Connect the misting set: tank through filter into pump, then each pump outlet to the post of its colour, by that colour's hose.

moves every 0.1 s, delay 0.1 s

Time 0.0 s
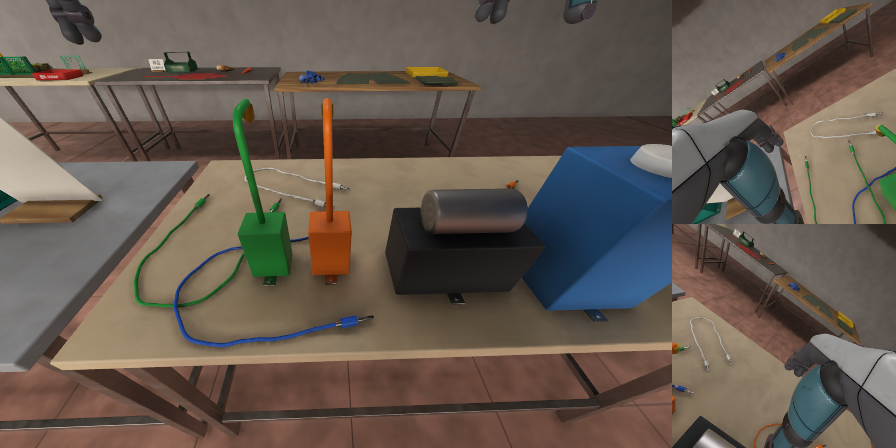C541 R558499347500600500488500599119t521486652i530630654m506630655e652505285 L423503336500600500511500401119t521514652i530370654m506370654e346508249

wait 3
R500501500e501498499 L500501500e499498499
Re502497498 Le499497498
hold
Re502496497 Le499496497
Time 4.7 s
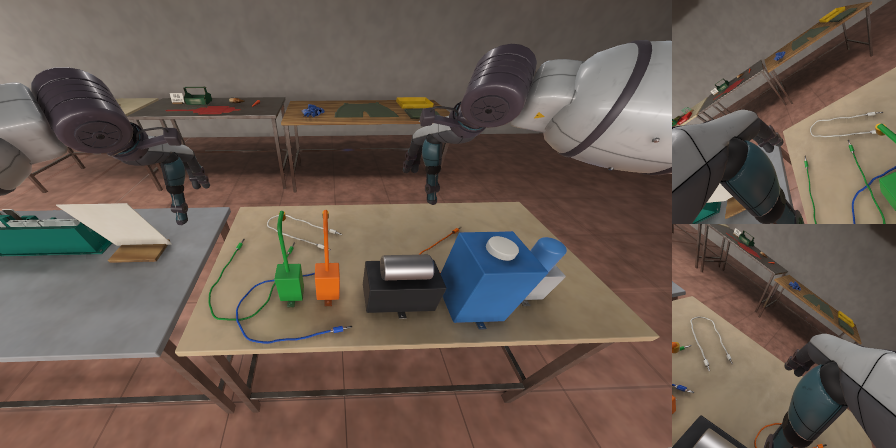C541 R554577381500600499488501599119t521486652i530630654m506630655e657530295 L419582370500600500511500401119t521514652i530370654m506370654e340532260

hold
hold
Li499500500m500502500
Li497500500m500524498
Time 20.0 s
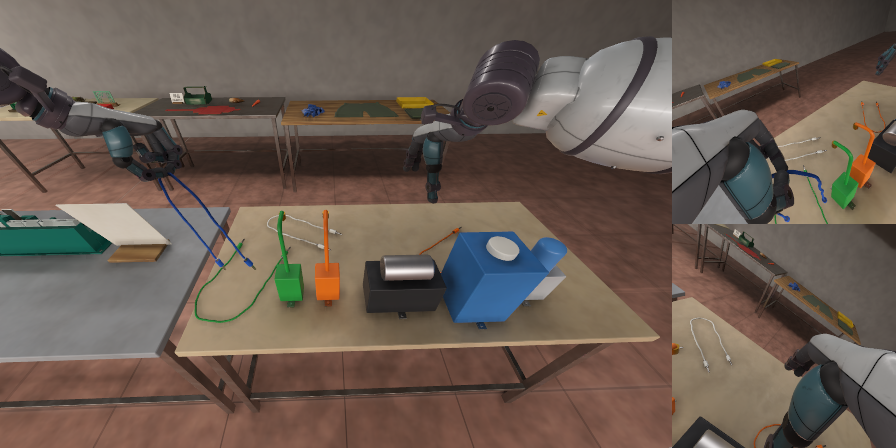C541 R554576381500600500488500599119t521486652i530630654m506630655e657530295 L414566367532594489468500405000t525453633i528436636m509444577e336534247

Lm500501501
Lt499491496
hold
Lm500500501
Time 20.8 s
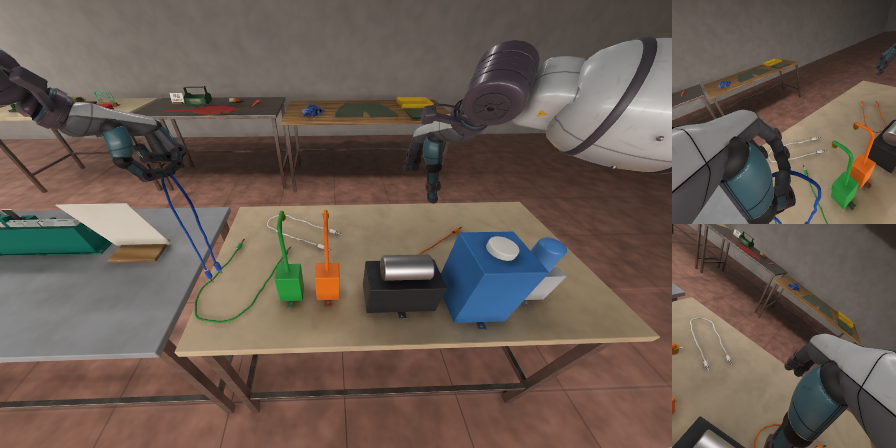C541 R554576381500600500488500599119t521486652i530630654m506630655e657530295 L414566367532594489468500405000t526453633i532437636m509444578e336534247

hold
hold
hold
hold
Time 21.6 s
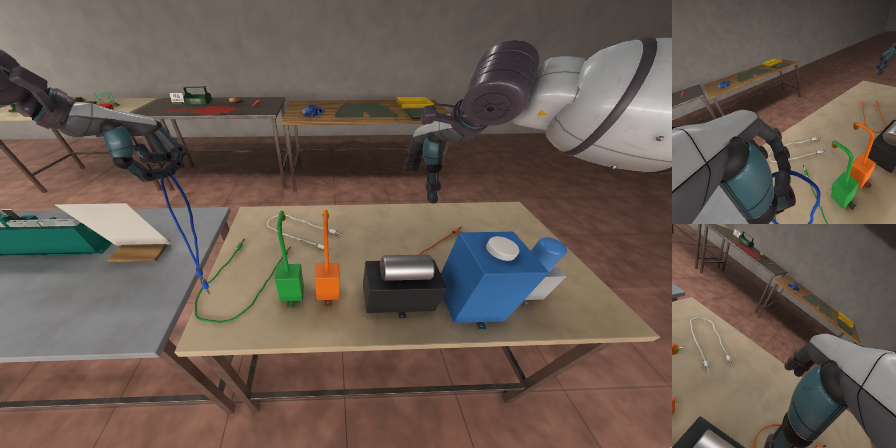C541 R554576381500600500488500599119t521486652i530630654m506630655e657530295 L414566367532594489469500405000t526453633i532437636m509444578e336534247

hold
hold
hold
hold
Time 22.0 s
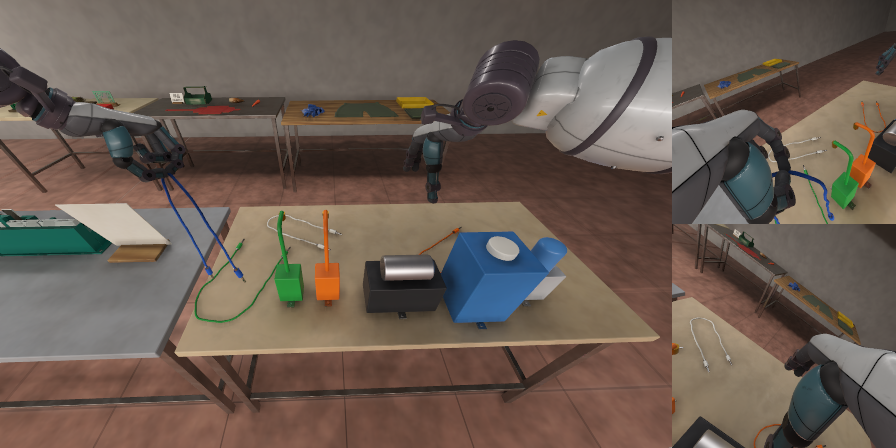C541 R554576381500600500488500599119t521486652i530630654m506630655e657530295 L414566367532594489469500405000t526453633i532437636m509444578e336534247

hold
hold
hold
hold
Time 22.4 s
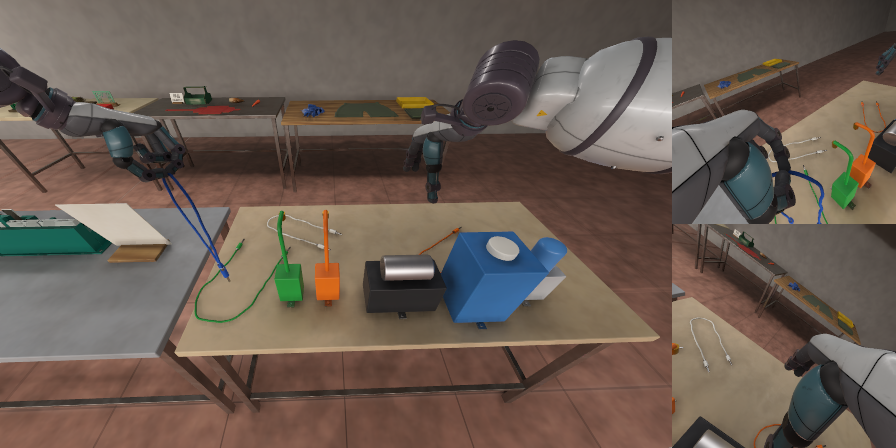C541 R554576381500600500488500599119t521486652i530630654m506630655e657530295 L414566367532594489469500405000t526453633i532437636m509444578e336534247

hold
hold
hold
hold
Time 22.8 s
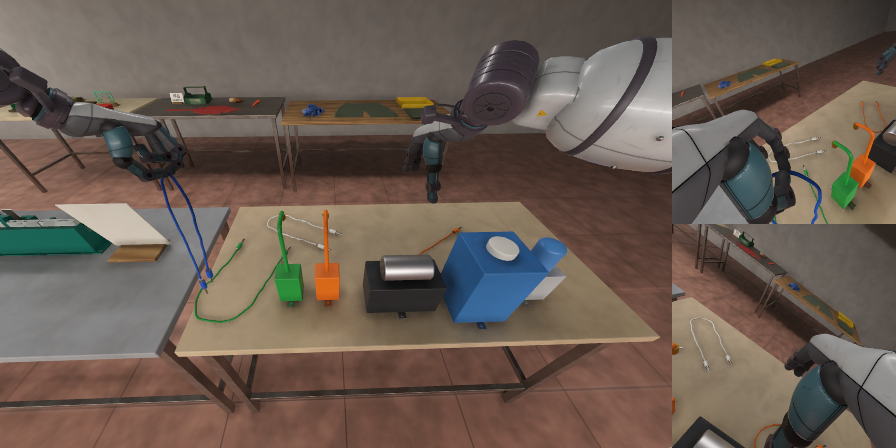C541 R554576381500600500488500599119t521486652i530630654m506630655e657530295 L414566367532594489468500405000t526453633i532437636m509444578e336534247

hold
hold
B502498500
B506494499
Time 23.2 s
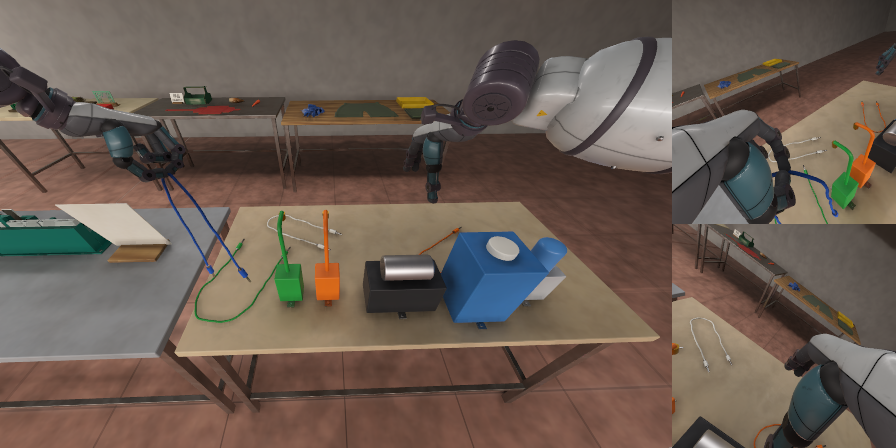C541 R554576381500600500488500599119t521486652i530630654m506630655e657530295 L414566367532594489469500405000t526453633i532437636m509444578e336534247

B511490498
B516485497
B520481496
B524477496
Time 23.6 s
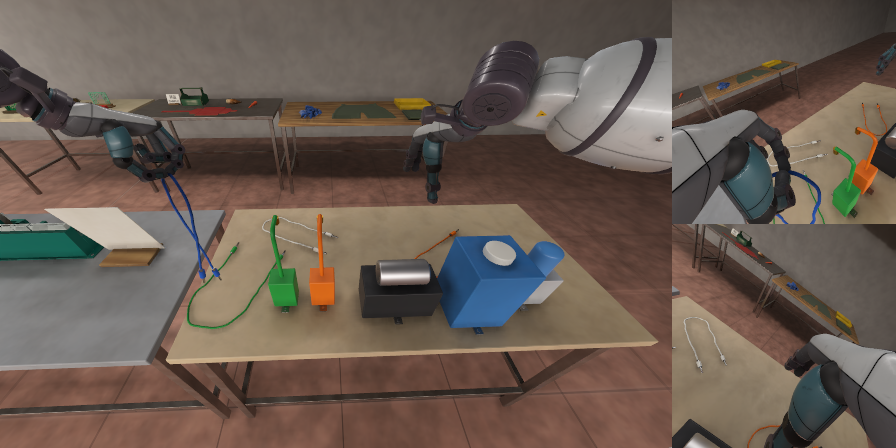C541 R554576381500600500488500599119t521486652i530630654m506630655e656530295 L414566368533594490469500405000t526453633i532437636m509444578e336534246

B527473495
B531470495
B533468494
B535466494
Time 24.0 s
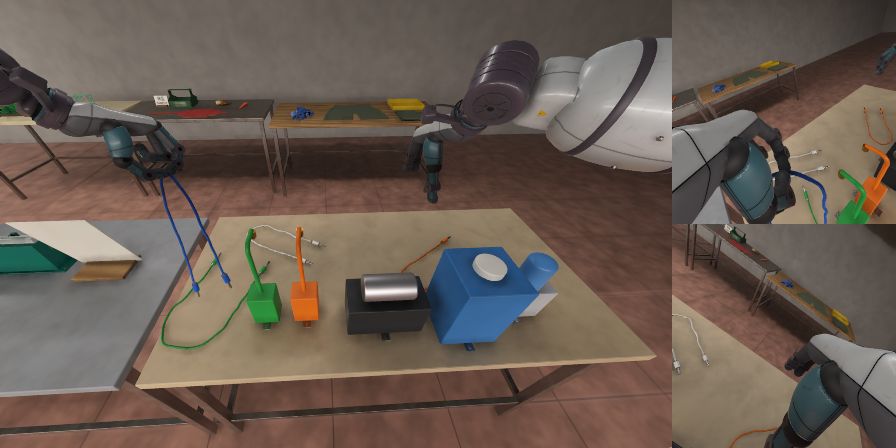C541 R554576381500600500488500599119t521486652i530630654m506630655e655530294 L414566368533594489469500405000t526453633i532437636m509444578e335534245

B537464493
B539462493
B540462493
B539462493
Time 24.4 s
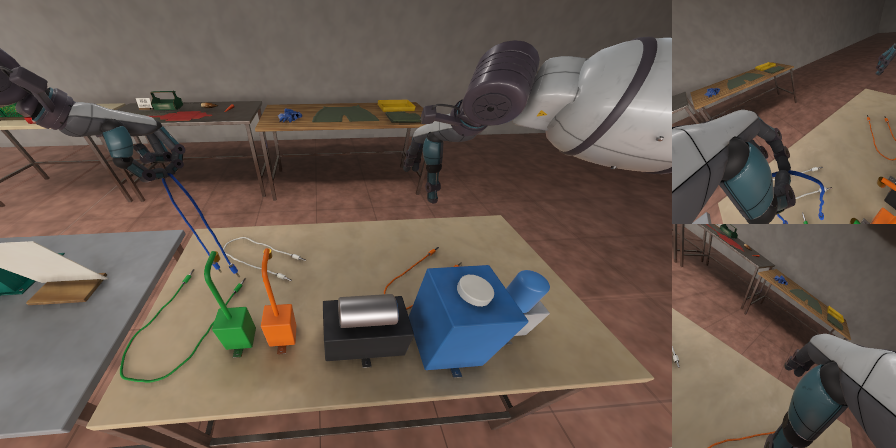C541 R554576381500600500488500599119t521486652i530630654m506630655e655530293 L414566367533594489469500405000t526453633i532437636m509444578e334534244

B538463493
B537464493
B536465494
B534467494
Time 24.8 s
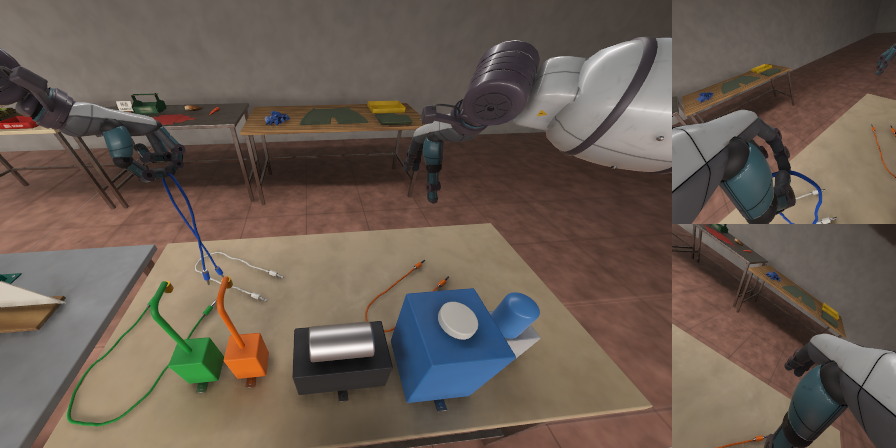C541 R554576381500600500488500599119t521486652i530630654m506630655e655530293 L414566367532594489468500405000t526453633i532437636m509444578e334534245

B531470495
B528473495
B525476496
B521480496
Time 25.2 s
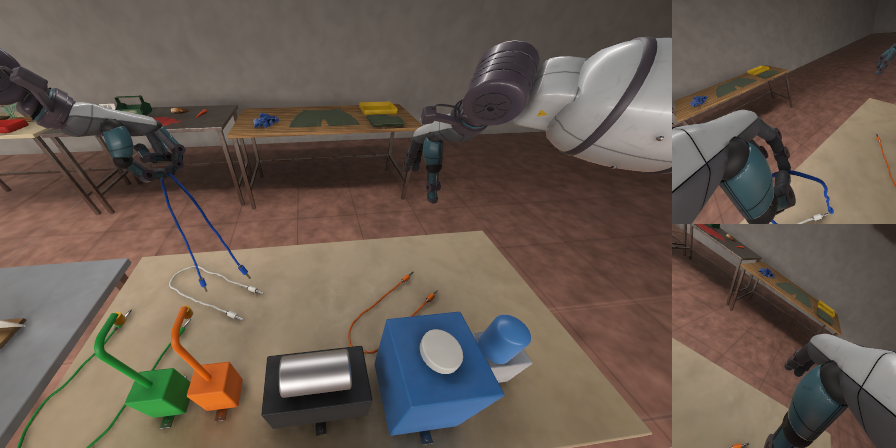C541 R554577381500600499488501599119t521486652i530630654m506630655e655530293 L414566367532594489468500405000t526453633i532437636m509444578e334534245

B516485497
B511489498
B507493499
hold
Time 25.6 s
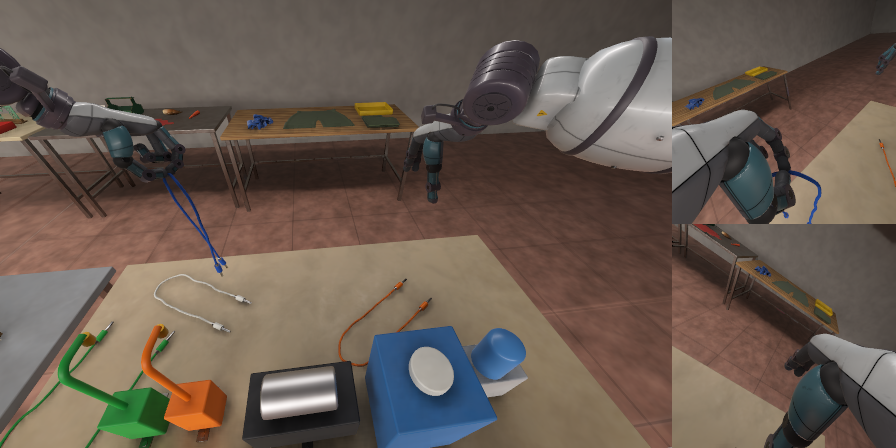C541 R554577381500600499488501599119t521486652i530630654m506630655e656530294 L414566367532594489468500405000t526453633i532437636m509444578e335534246

hold
hold
hold
hold
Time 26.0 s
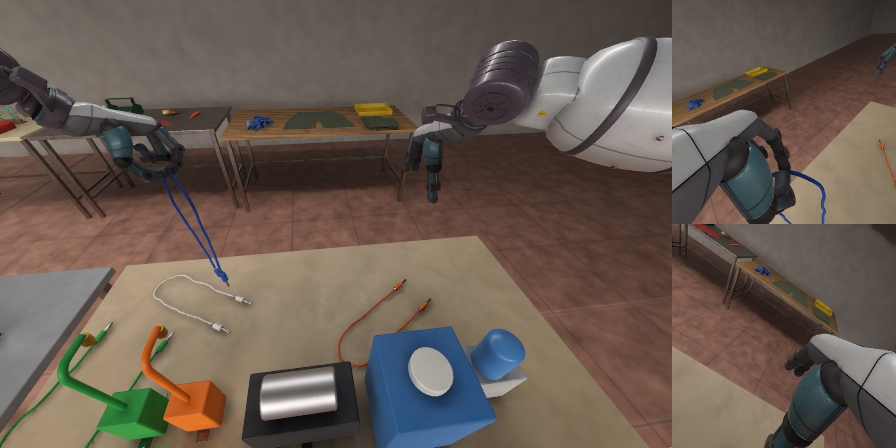C541 R554576381500600500488500599119t521486652i530630654m506630655e657530295 L414566368533594489469500405000t526453633i532437636m509444578e336534248

hold
hold
hold
hold
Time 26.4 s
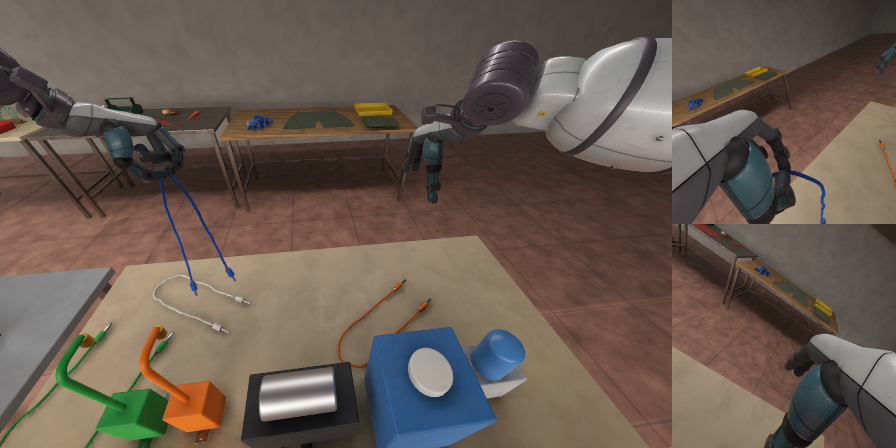C541 R554576381500600500488500599119t521486652i530630654m506630655e656530295 L414566367532594489469500405000t526453633i532437636m509444578e336534247

hold
L509502491
L520504481500501500500
L528504472
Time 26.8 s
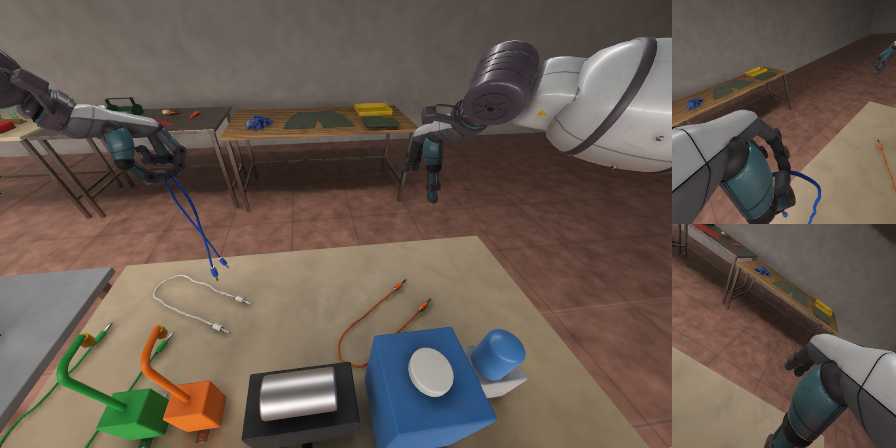C541 R554576381500600500488500599119t521486652i530630654m506630655e657530295 L417567365533594489468500405000t526453633i532437636m509444578e336534247

L532504466500501500500t499490495i498511493
L534505464500502500500t500488494i499513491
L534506464t501486493i500515490
L535506465t502484492i503517488e498499491
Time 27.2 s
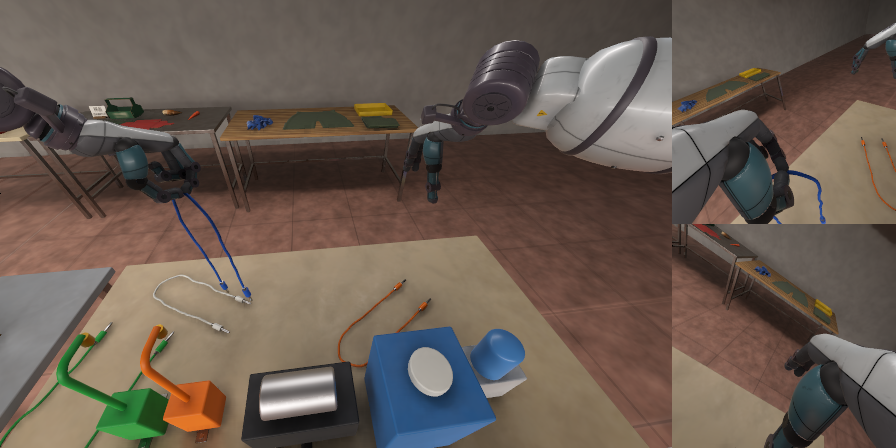C541 R554576381500600500488500599119t521486652i530630654m506630655e657530295 L430569351532594489466500406000t524453633i528436636m509444578e335535242

L535506466500502499500t503482491i504518487e499497493
L535507468t503481489i504520485
L535509472499502500500
L534514484499502501500t503481489i504520485
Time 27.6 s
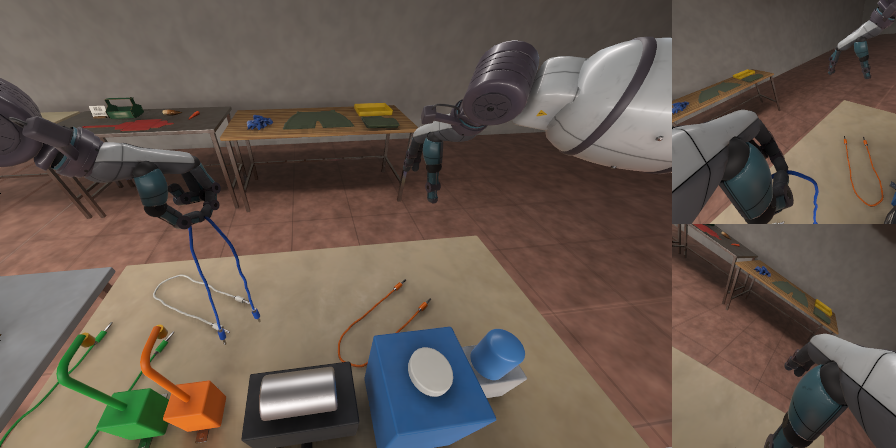C541 R554576381500600500488500599119t521486652i530630654m506630655e657530295 L445572336532594489465501406000t524452633i528437636m509444578e334535239

L533518498500503501500i504520485
L533523511
L533527519500502500500t502484492i503517488m500500499e513496543
L532528523501502501500t502488494i503513491
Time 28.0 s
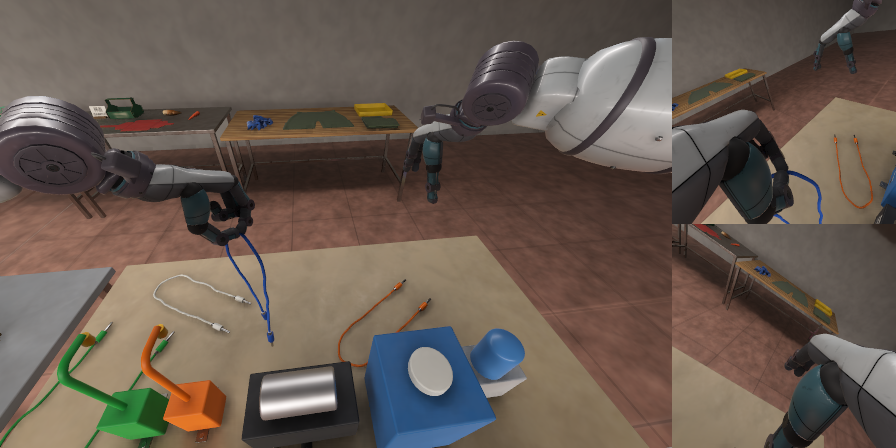C541 R554576381500600500488500599119t521486652i530630654m506630655e657530295 L460580336530594487462500408000t524452633i528437636m509444578e337534250

L530528524501502501500t502487493i503515490
L528527526501502501500t503485492i504517488
L525528528501501501500t503483491i504518487m500500501
L522529531502501501500t504481489i505520485
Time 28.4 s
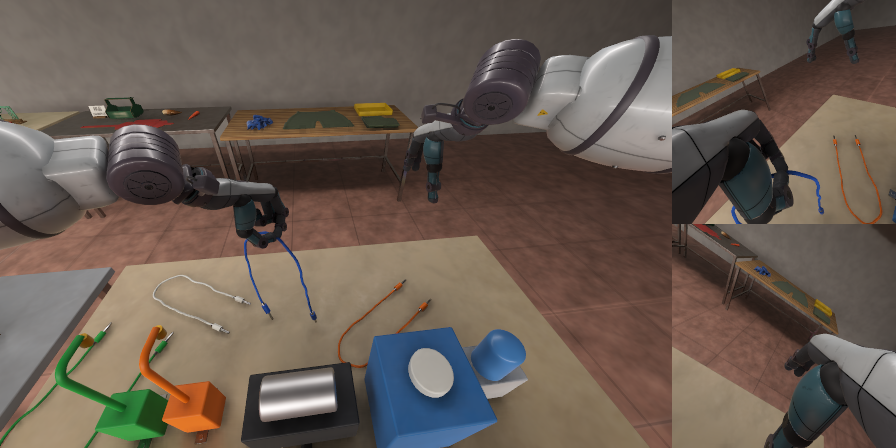C541 R554576381500600500488500599119t521486652i530630654m506630655e657530295 L473592346528595486458499409000t524453633i528437636m509444578e344534270

L519530534502501501500t503481489e521507535
L517530535502500502500
L517529535
L518530534501500501500
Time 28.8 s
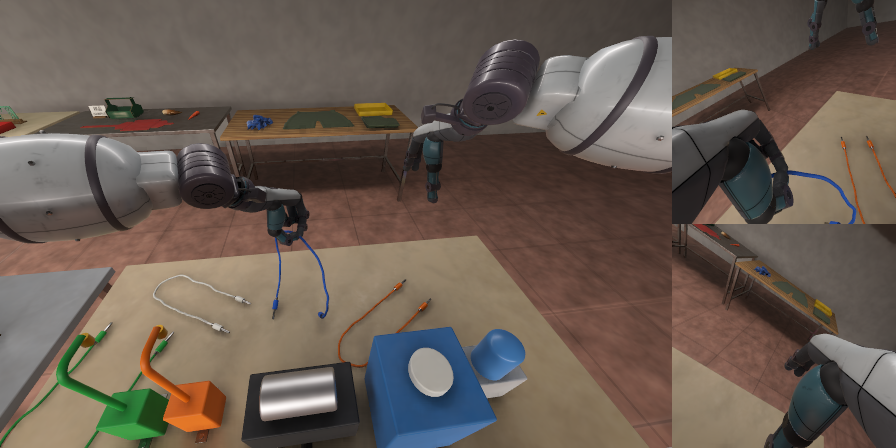C541 R554576381500600500488500599119t521486652i530630654m506630655e657530295 L481606361525596487457499410000t524452633i528437636m509444578e354537286

L517529535502500501500
L517529535502500502500e525511529
L517530534e527511528
L516530534502500502500
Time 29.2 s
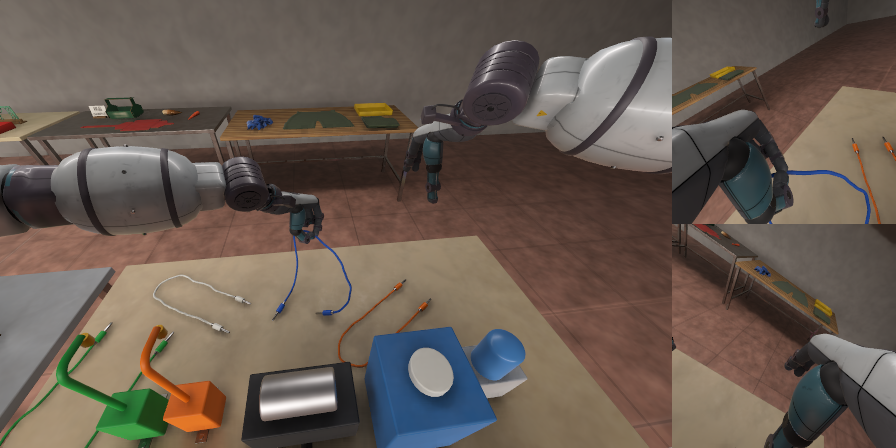C541 R554576381500600500488500599119t521486652i530630654m506630655e657530295 L489618375523596488456499410000t524452633i528437636m509444578e364543300

L516532533
L515535530
L513537528501500500500e524520519
L512538527e524519518
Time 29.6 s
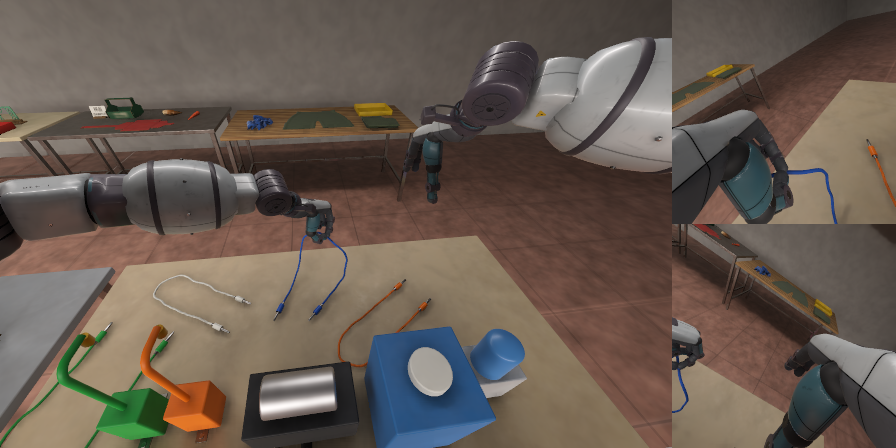C541 R554576381500600500488500599119t521486652i530630654m506630655e657530295 L496633388522597488456499410000t524452633i528437636m509444578e376550310

L512538527
L513539526
L513538526
L512539525e529522512
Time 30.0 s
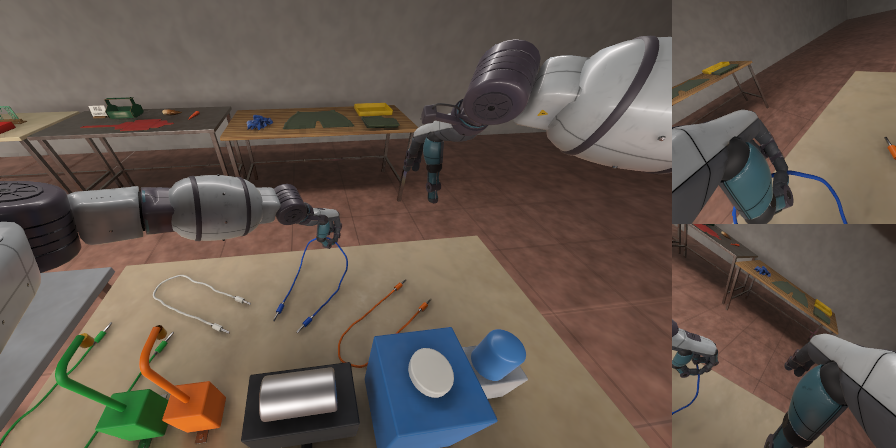C541 R554576381500600500488500599119t521486652i530630654m506630655e657530295 L503649399522597488456499410000t524452633i528437636m509444578e387559318

L511538524e529521511
R500500500 L509535521e526521509
L507535516e522522507
L504529513e517518504
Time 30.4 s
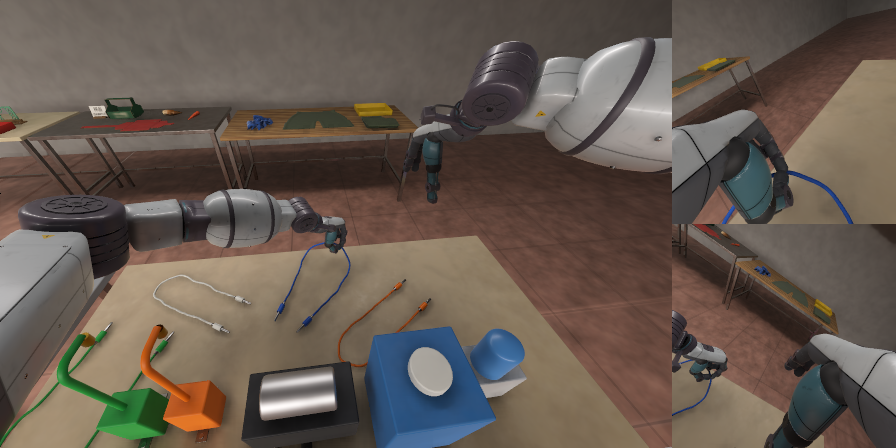C541 R554577381500600500488500599119t521486652i530630654m506630655e657530295 L508665408522597488456499410000t524452633i528437636m509444578e399569323

L502524510
L502520506
L502517503
L501509502t503484492i504517488m500500499
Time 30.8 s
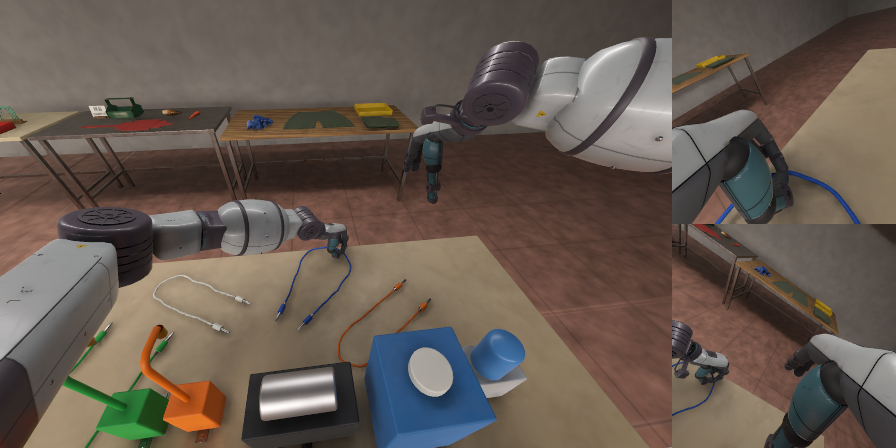C541 R554576381500600500488500599119t521486652i530630654m506630655e657530295 L509675412522597489456500410000t524452633i528437636m509444578e406576324

Lt502488494i503513491m500499498
Lt501492496i502510493
Lm500499500
Lt501491496m500500501
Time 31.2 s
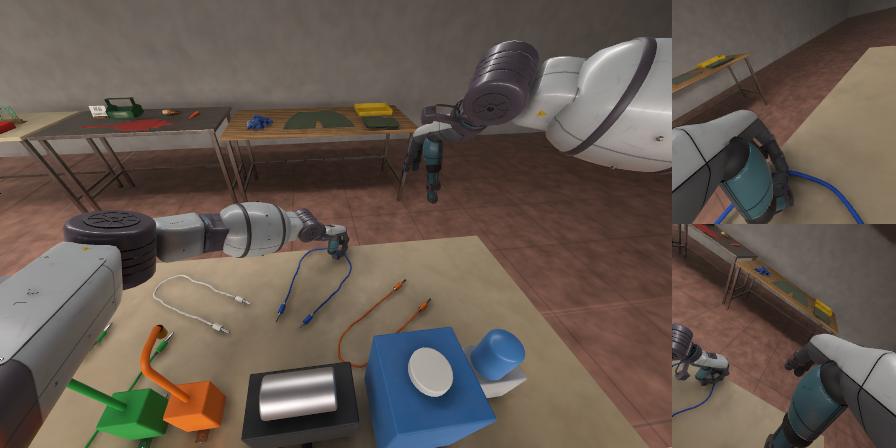C541 R554576381500600500488500599119t521486652i530630654m506630655e657530295 L509677412522597490456500410000t525453633i530437636m509443577e407578324

Lt500493497i499508494m500501502
L500499501t499500499i498499497m500501506
Lt499509500i497487499m500503510
Lt500512501i497483499m500501509
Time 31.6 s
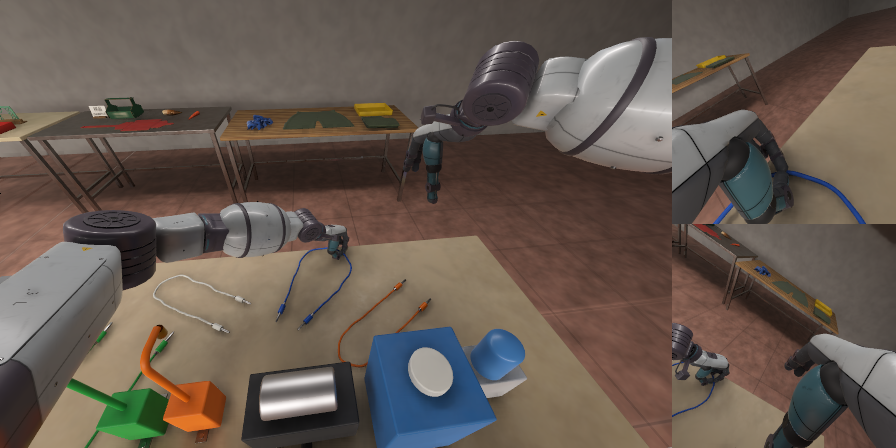C541 R554576381500600500488500599119t521486652i530630654m506630655e657530295 L509677412522597490456500410000t524454633i528435635m509444581e407578324

Lt501512501i497483501m500500508
Lt500506500i498492500m500500506
Lt500502500i500498500
hold
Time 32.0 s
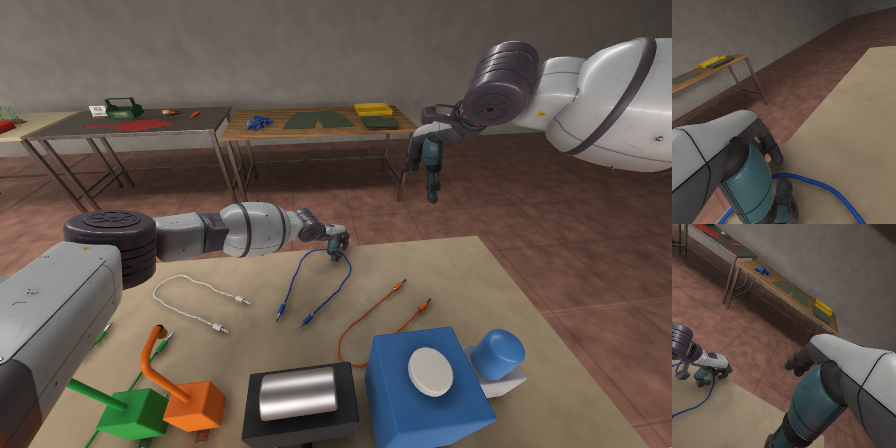C541 R554576381500600500488500599119t521486652i530630654m506630655e657530295 L509677412522597490456500410014t524466633i526417635m509446591e407578324

hold
hold
L500499500
L500498500
L500498500
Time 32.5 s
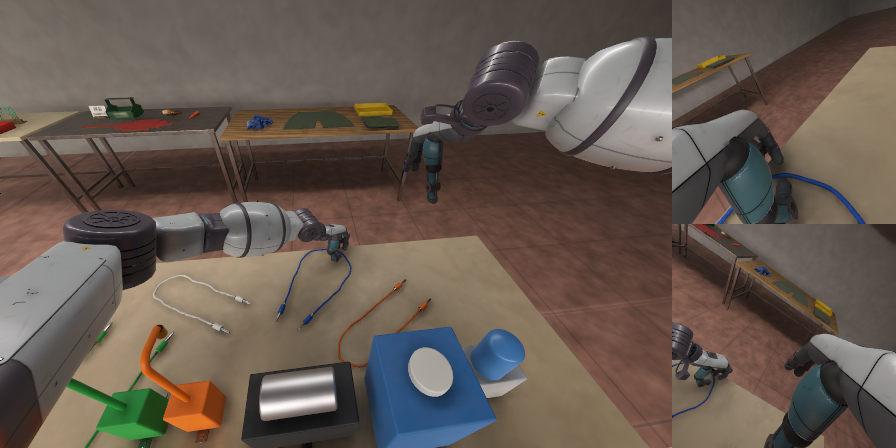C541 R554576381500600500488500599119t521486652i530630654m506630655e657530295 L509676412522597490456500410013t524466633i526418635m509446592e407577324

hold
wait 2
Ri499500500m500492500
Ri496500500m500468494
Ri493500499m501438471
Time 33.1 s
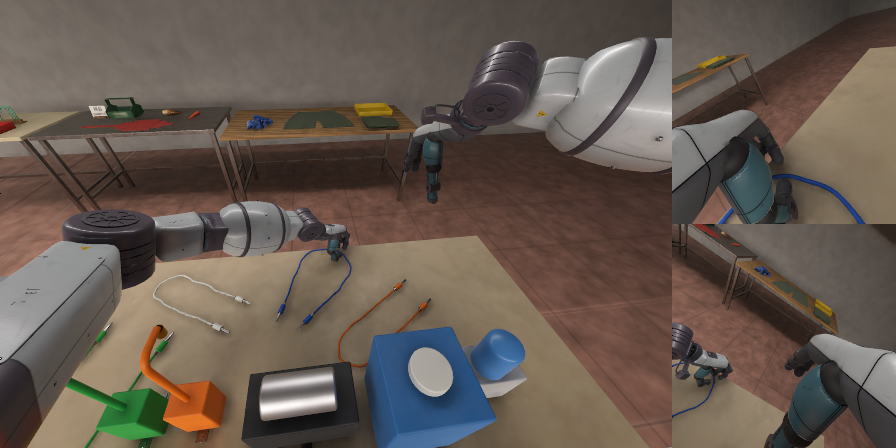C541 R554576381500600500488500599119t521486652i530630654m506629654e657530295 L509676412522597490456500410013t524466633i526418635m509446592e407577324

Ri493500499m502436445
hold
hold
Rm501497491
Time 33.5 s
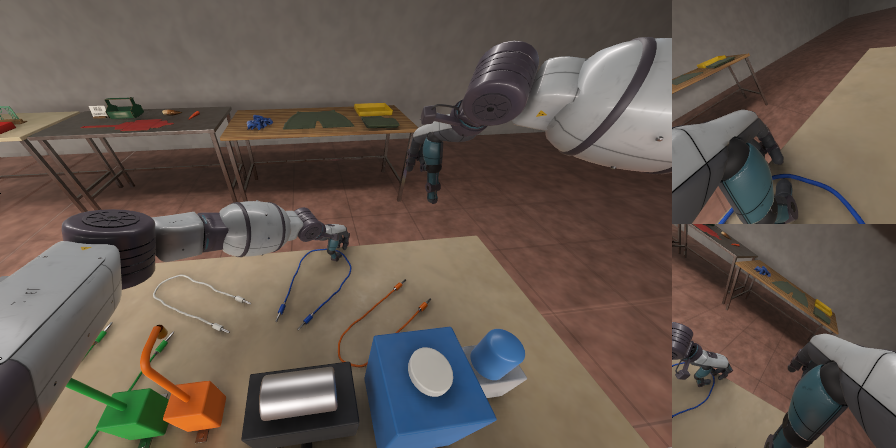C541 R554576381500600500488500599086t521486652i522629653m508557606e657530295 L509676412522597490456500410013t524466633i526418635m509446592e407577324

Rm501499493
hold
L499493502
L496481507
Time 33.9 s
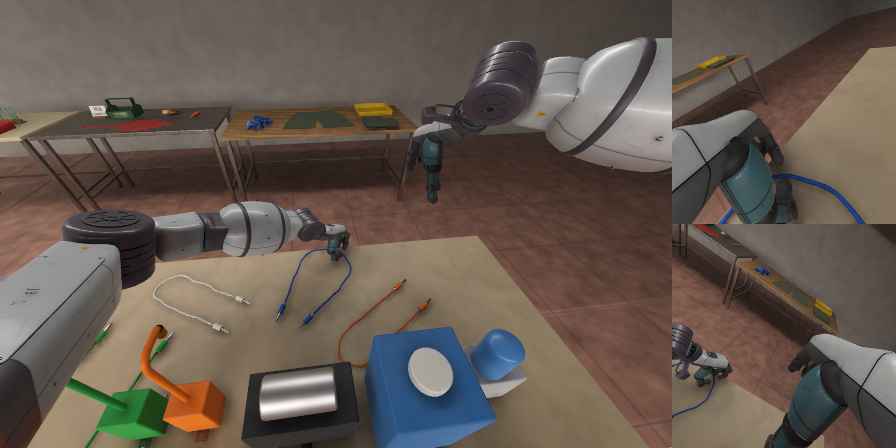C541 R554576381500600500488500599085t521486652i522629653m509554594e657530295 L509676412522597490456500410013t524466633i526418635m509446592e407577324

L488472511e492481502
L477470512
L466472512
L456476511
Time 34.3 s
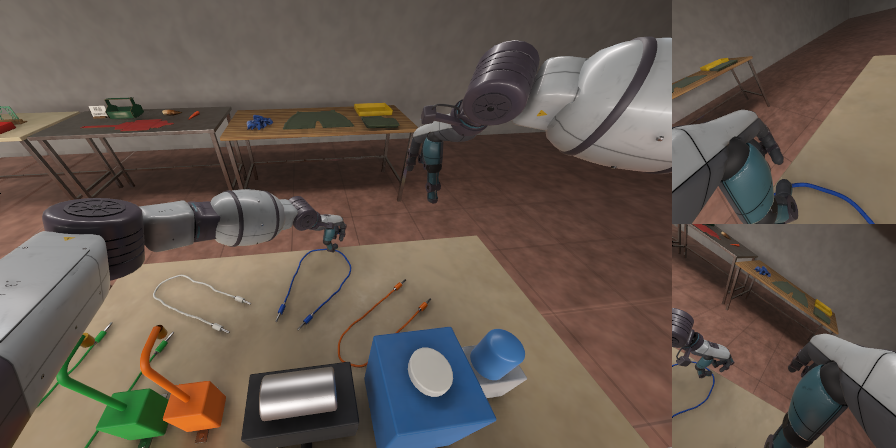C541 R554576381500600500488500599085t521486652i522629653m509554593e656530295 L504666416522597490456501410013t524466633i526418635m509446592e403571324

L451480510e472491488
L448485510e473494487
L447489510e476499486
L446492510e478503485
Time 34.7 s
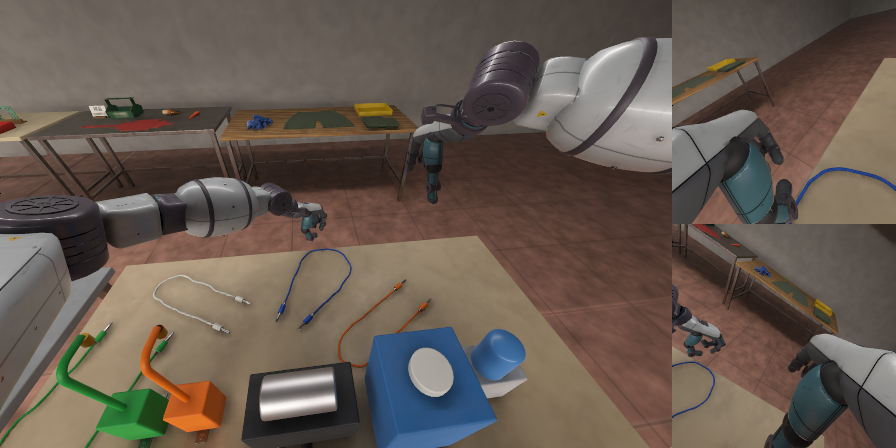C541 R554576381500600500488500599085t521486652i522629653m509554593e657530295 L484657421522597490456501410013t524466633i526418635m509446592e391567319

L446493511e480503486
L446494510e482504487
L447492510e484503488
L448487511e487501489
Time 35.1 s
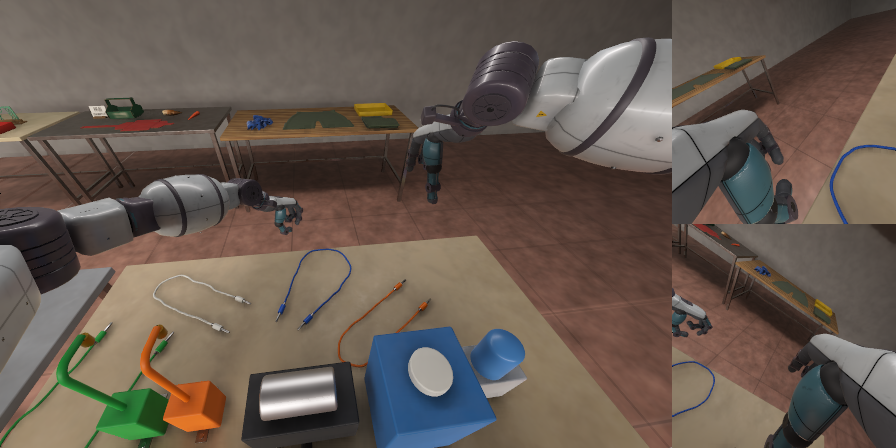C541 R554577381500600500488500599085t521486652i522629653m509554593e657530295 L460654425522597490456500410013t524466633i526418635m509446592e382568313

L453489509e490501492
L461492507e493501494
L473495505e495501497
L488496503
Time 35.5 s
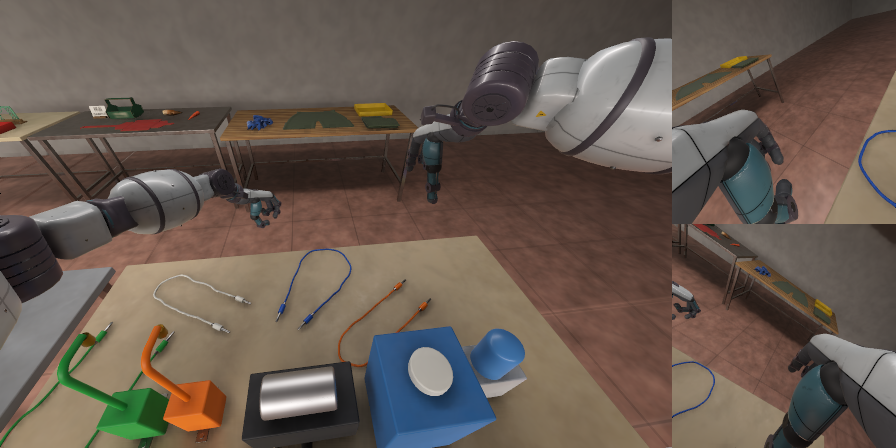C541 R554577381500600500488500599085t521486652i522629653m509554593e657530295 L440649430522597489456500410013t524466633i526418635m509446592e378569309

hold
L501499501
hold
hold
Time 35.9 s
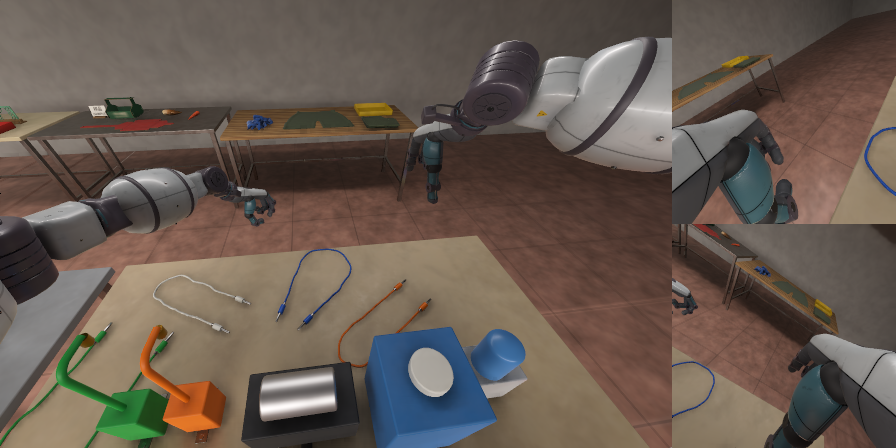C541 R554576381500600500488500599085t521486652i522629653m509554593e657530295 L437648430522597490456500410013t524466633i526418635m509446592e377569308

R499501500
R497501499499500501500
R495502497498500503500
R492503495497501505500
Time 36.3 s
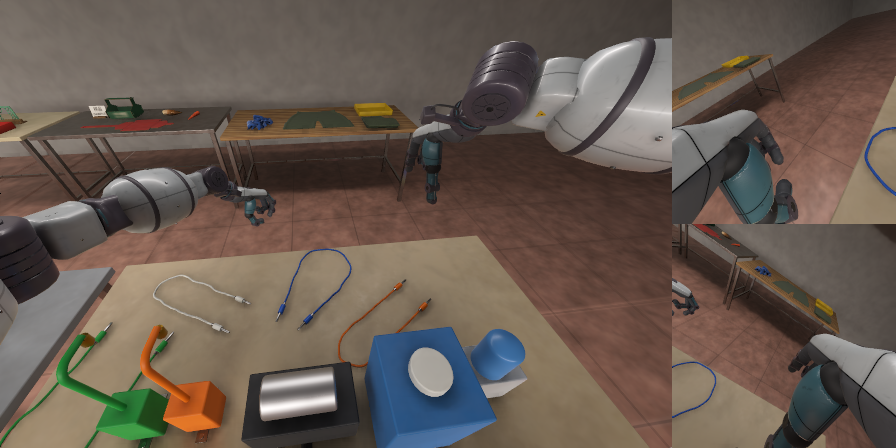C541 R553577380499600499488501599085t521486652i522629653m509554593e657530295 L437648430522597490456500410013t524466633i526418635m509446592e377569308

R489504493495501506500
R485505492494501507500
R482505490493501509500e497497503
R480505488492502510500
